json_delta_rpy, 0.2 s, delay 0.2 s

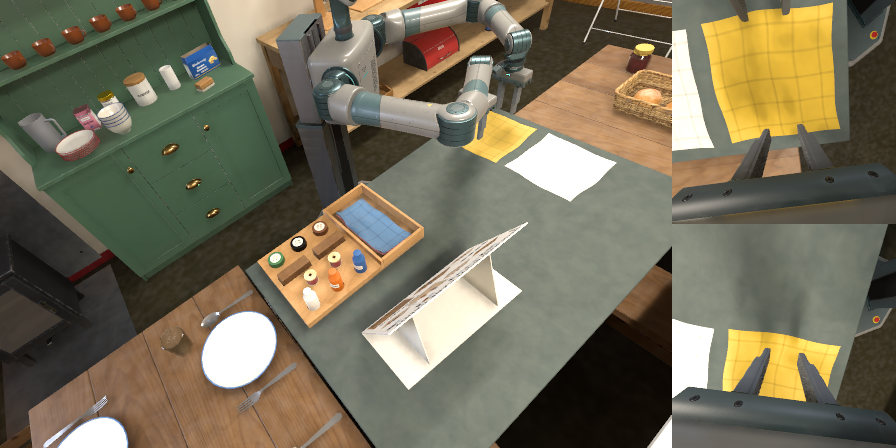R 516 -10 64, 0 0 -100, -86 52 0, 50. L 618 157 63, 0 0 -100, -85 52 0, 49. Base. Camera 593 -1224 985, -36 56 -75, 92 34 -19

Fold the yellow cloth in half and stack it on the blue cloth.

{"right": {"position": {"x": 1.0, "y": -0.6, "z": -12.8}, "rotation": {"roll": 0.0, "pitch": 0.0, "yaw": -0.5}}, "left": {"position": {"x": 1.5, "y": -0.7, "z": -12.9}, "rotation": {"roll": 0.0, "pitch": -0.2, "yaw": -0.2}}}
